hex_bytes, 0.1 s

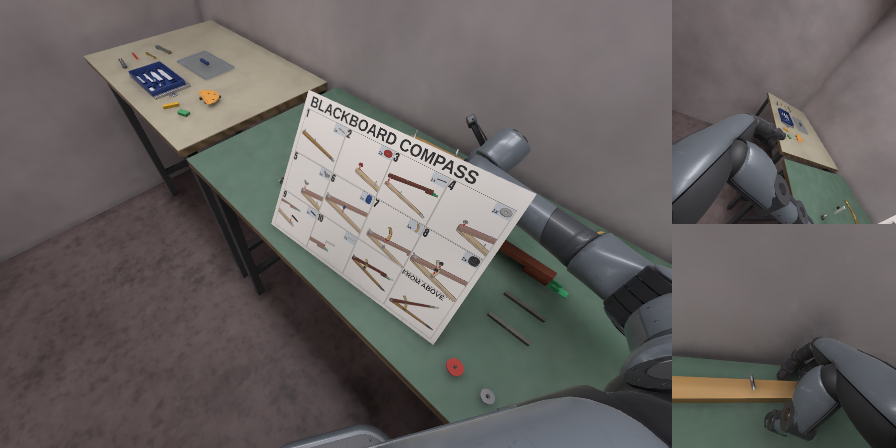R 350 552 642, -33 85 42, 86 9 50, 28, tips 17 15 124, 26 75 125, 6 44 75, -13 40 66. L -427 265 243, 66 29 69, 74 -7 -67, 96, tips 17 13 122, 29 -106 123, 6 -107 125, -18 -107 121. Base. Head -13 51. Camera 567, 0 78 63, 100 0 0

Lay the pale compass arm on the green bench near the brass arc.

7FB80A7FA8077FF7F5BFB8018198007FC7E27F7800800800800800800802803809800800800000800800800800800800800800800800800800800800800800800
